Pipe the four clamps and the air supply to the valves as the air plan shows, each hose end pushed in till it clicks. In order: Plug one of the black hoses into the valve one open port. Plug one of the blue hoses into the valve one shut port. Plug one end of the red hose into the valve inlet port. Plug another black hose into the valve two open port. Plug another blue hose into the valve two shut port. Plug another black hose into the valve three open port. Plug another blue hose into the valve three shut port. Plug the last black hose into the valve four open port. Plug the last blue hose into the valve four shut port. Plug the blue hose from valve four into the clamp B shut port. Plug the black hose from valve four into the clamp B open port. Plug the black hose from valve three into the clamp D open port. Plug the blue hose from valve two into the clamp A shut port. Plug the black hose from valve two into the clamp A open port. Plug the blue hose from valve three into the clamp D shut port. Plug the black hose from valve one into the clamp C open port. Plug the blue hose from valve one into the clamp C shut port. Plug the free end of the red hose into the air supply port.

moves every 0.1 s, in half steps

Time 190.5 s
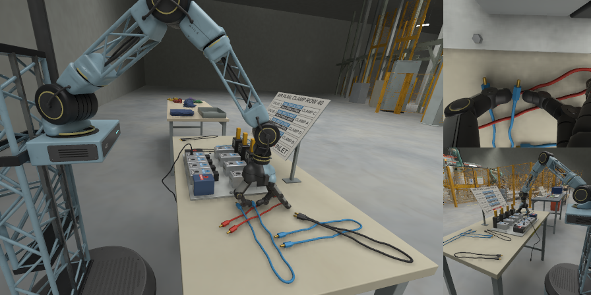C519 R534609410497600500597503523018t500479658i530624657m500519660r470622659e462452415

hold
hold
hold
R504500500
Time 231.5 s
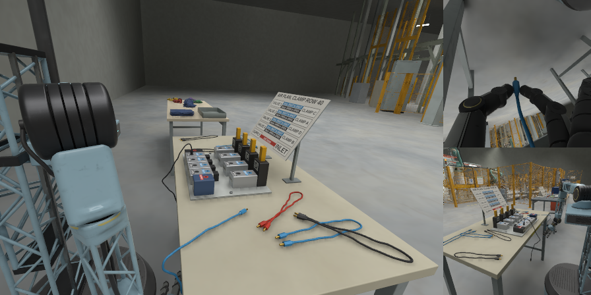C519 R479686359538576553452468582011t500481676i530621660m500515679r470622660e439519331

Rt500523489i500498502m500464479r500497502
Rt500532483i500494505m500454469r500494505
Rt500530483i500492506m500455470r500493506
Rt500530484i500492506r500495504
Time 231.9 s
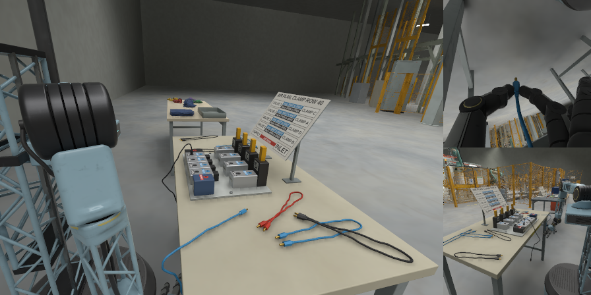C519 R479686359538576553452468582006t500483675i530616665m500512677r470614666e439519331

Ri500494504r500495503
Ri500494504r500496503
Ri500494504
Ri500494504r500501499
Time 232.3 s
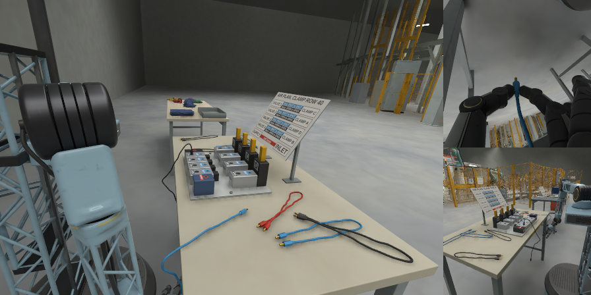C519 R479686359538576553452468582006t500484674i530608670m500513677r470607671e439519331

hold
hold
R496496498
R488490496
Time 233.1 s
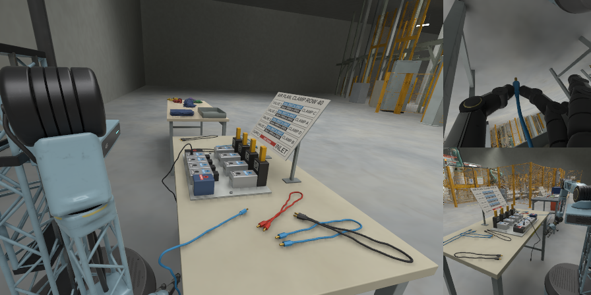C519 R474679358539577551453469583006t500484674i530604673m500513677r470603673e434512329

R466410493486506502500e456394495
R472396497486504504500e462380511
R480392498486504504500e458378517
R484392498484504504500e459380527
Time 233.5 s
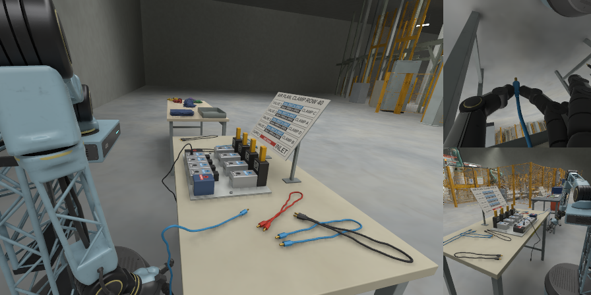C519 R467659357540582540457478588006t500484674i530604673m500513677r470603673e424487330

R486394498484504504500
R488396500486504502500
R488396500484504502500
R488398500484504502500
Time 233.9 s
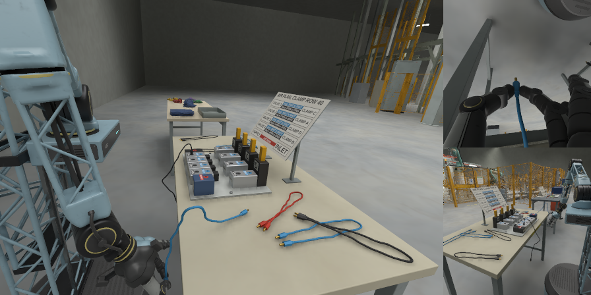C519 R464636356539588528461489591006t500484674i530604673m500513677r470603673e416461340

R488400500484504502500e466396567
R488404500484504502500e462402571
R488406500482504500500
R492408502482504500500
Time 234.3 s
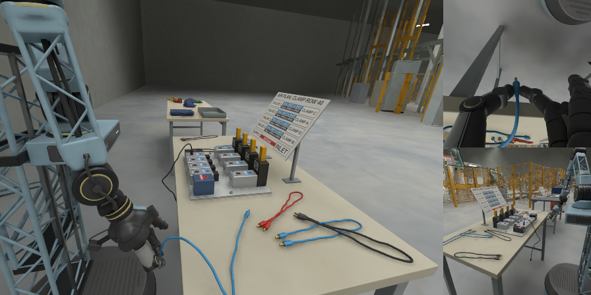C519 R462614355539591515464500593006t500484674i530604673m500513677r470603673e408440355

R492408502482504500500
R498408502482504498500
R504406504480504498500
R510406506478504499500
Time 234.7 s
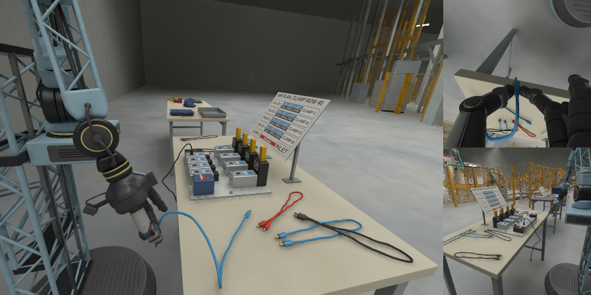C519 R461594355540592500467514593006t500484674i530604673m500513677r470603673e400422377

R518404508478504497500
R526402509478504497500
R530408509478504497500
R528426509482504498500
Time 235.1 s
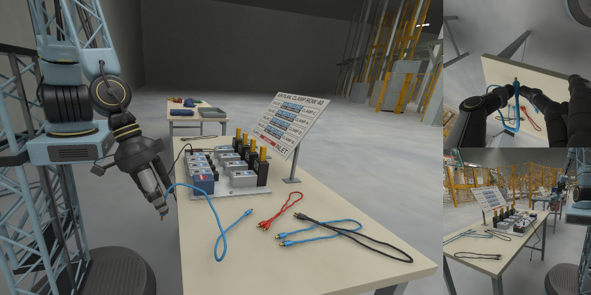C519 R466573357542589484471530591006t500484674i530604673m500513677r470603673e391410400

R526440507486502498500
R526446505486502498500
R526446507486502498500e483486556
R534426511482502498500e472484565
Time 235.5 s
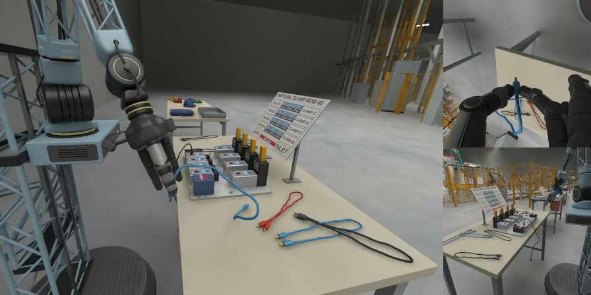C519 R471561358542587474473540587006t500484674i530604673m500513677r470603673e386407412

R548396513474504501500e454484571
R554378517468506505500
R556374519468508509500
R546378517474516509500
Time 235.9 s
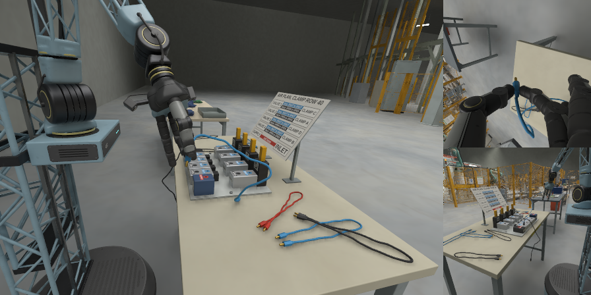C519 R482537361539580455474556578006t500484674i530604673m500513677r470603673e376404426

R530386519480528506500
R511394524488544502500
R493404526496556496500
R475414531502568488500
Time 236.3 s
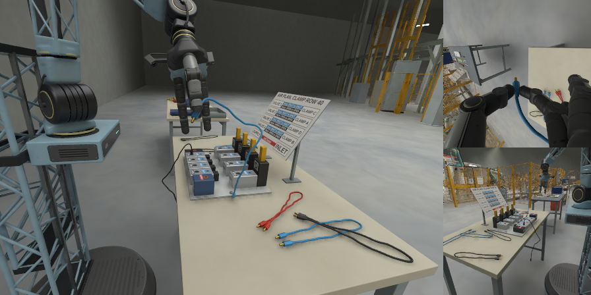C519 R484514366522577439496563578006t500484674i530604673m500513677r470603673e372403431

R459422533504580480500
R453432539505586474500
R453446545505586472500
R455462553505586470500
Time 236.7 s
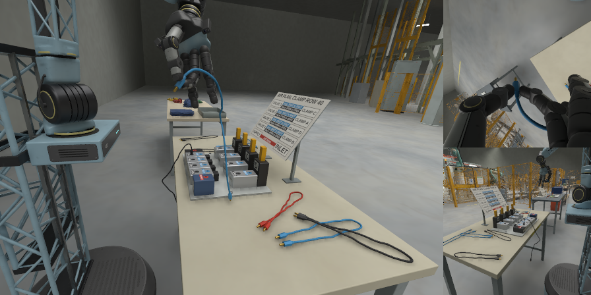C519 R474499375499578437552554566006t500484674i530604673m500513677r470603673e369403433

R457476559503584468500
R458486565503580468500
R462496569501576468500
R464502571499576468500
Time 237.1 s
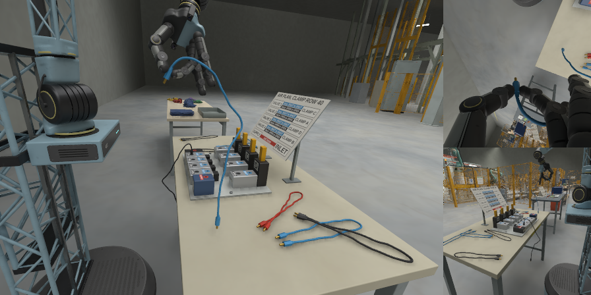C519 R465496390484582444591534524006t500484674i530604673m500513677r470603673e367403435

R464504569497576470500
R464504569495574472500
R466504569493572474500
R468506567491572476500
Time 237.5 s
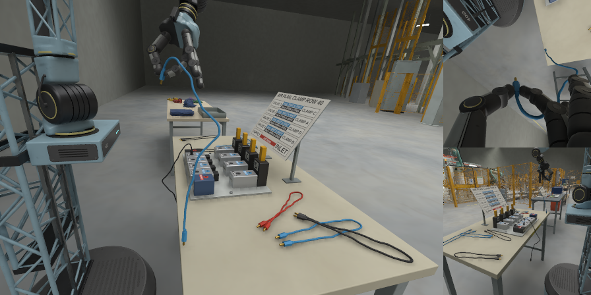C519 R458496403475584452596515478006t500484674i530604673m500513677r470603673e364403436

R468506567489572478500e498500512
R464508575488570480500
R462510591488570482500
R464516603490558486500
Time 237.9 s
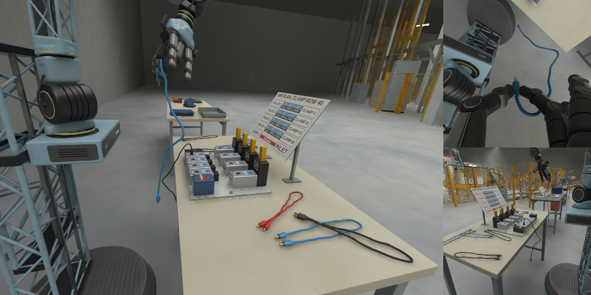C519 R449498422465585460569495428006t500484674i530604673m500513677r470603673e364403439

R467522611494544490500
R469528621498528496500
R471530627502516500500
R473534631504508502500
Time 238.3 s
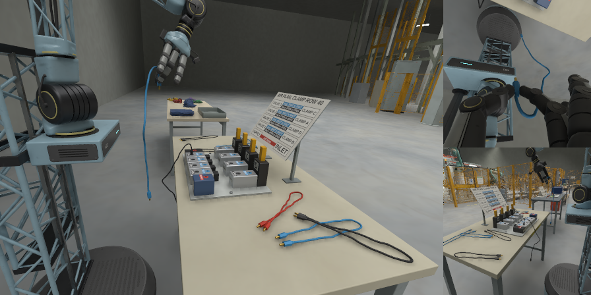C519 R442503448461586466551489415006t500484674i530604673m500513677r470603673e366403438

R473536633
R475538631
R477540627
R483552614
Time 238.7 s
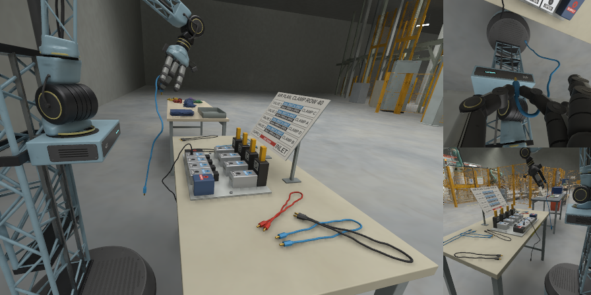C519 R436511476460585466550490414006t500484674i530604673m500513677r470603673e379404437

R490566596e606518493
R502586574e616526497
R511602552e618534503
R525608533e616540507
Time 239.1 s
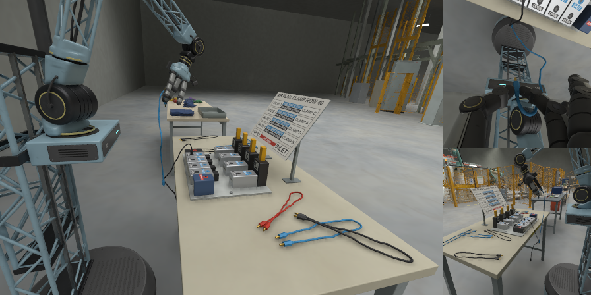C519 R435528493460585466551490414006t500484674i530604673m500513677r470603673e404410437

R543606521e614546507
R562598517e612552511
R578588518e608560513
R595578522e602566518
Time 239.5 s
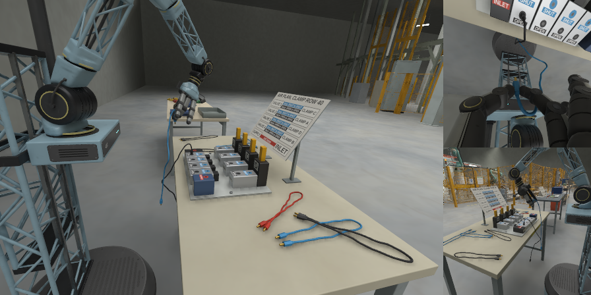C519 R447549498459585467550491414006t500484674i530604673m500513677r470603673e429422440

R609568525e598570520
R611562525e589570522
R599560522e577566522
R576560516e560558519
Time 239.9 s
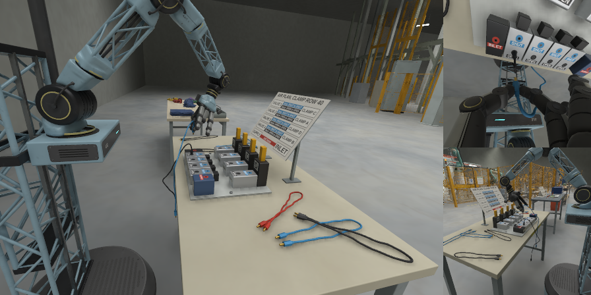C519 R469562503459585467550491414006t500484674i530604673m500513677r470603673e448437445

R554560511e548550517
R534558505e536540513
R516556502e526532509
R506550500e520526508
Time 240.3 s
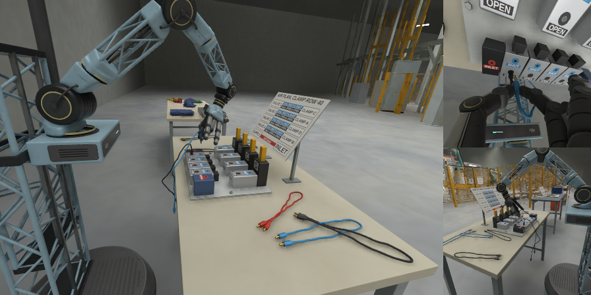C519 R477574505459585468550491414006t500484674i530604673m500513677r470603673e457446448

R502542498e516520506
R500532500
R500522498
R500510500
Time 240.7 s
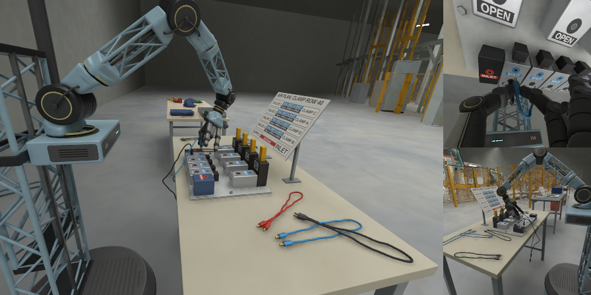C519 R477581505460586468550491414006t500484674i530604673m500513677r470603673e460450449

R500504500
hold
hold
hold
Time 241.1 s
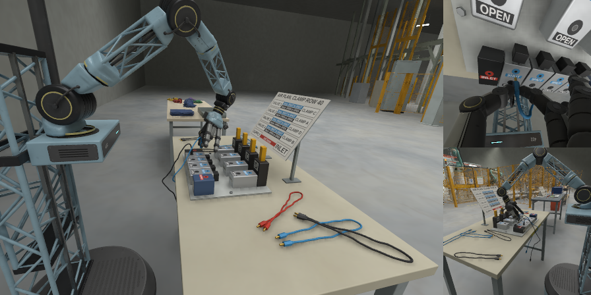C519 R477582505460586468550491414006t500484674i530604673m500513677r470603673e460450449

hold
hold
hold
hold
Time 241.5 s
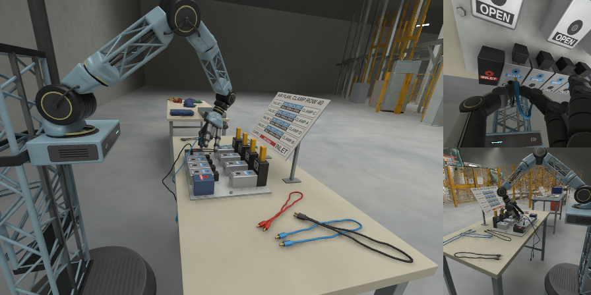C519 R477582505460586468550491414006t500484674i530604673m500513677r470603673e460450449

hold
hold
hold
hold
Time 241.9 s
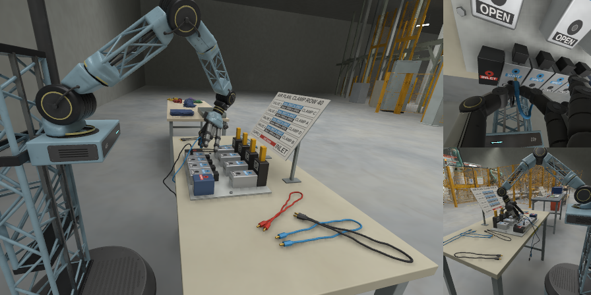C519 R477582505460586468550491414006t500484674i530604673m500513677r470603673e460450449

hold
hold
hold
hold
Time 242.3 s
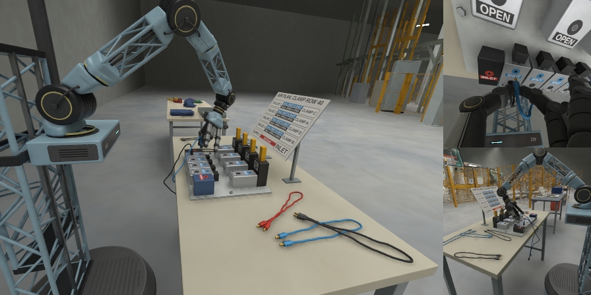C519 R477582505460586468550491414006t500484674i530604673m500513677r470603673e460450449

hold
hold
hold
R502508500498500500500
R504516502496500502500
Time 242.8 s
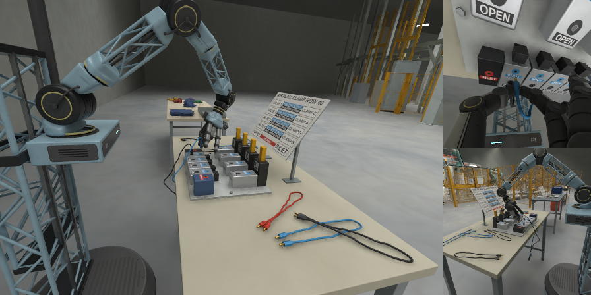C519 R477582505460586467550491414006t500484674i530604673m500513677r470603673e460450450

R504520504494498502500
R504520502494498502500
R500514498
R496510494
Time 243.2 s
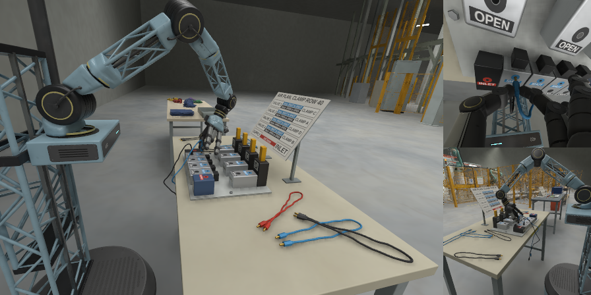C519 R478586505459584464551488415006t500484674i530604673m500513677r470603673e463454453

R492506494
R492504496
R494504496
R496504498
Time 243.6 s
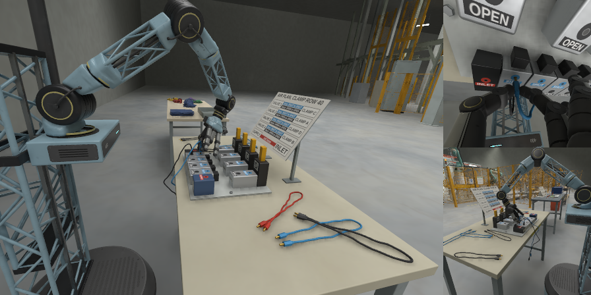C519 R477588504459584464551488415006t500484674i530604673m500513677r470603673e462454453

R500504500
R500508500
R502510500e508510496
R502510500
